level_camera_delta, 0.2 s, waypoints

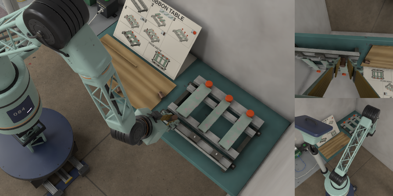R 162 1258 638, 54 69 48, -67 1 74, 30. Base. Camera 1349, 4 86 51, 100 -5 0

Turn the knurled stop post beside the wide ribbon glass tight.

R503500490500499501498 B500500500
